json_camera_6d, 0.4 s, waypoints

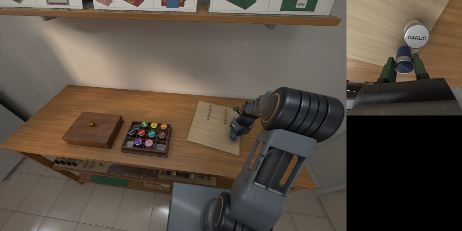R 355 100 732, 1 66 75, 98 -17 14, 40. Base. Camera 1569, 0 -66 -75
{"arm": {"position": [0.355, 0.100, 0.732], "rotation": [-0.215, -0.733, 0.645, 0.977, -0.165, 0.137], "gripper": 0.040}, "base": [0.000, 0.000, 0.000]}

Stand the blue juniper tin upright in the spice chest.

{"arm": {"position": [0.298, 0.059, 0.696], "rotation": [-0.272, -0.723, 0.635, 0.962, -0.209, 0.174], "gripper": 0.030}, "base": [0.000, 0.000, 0.000]}
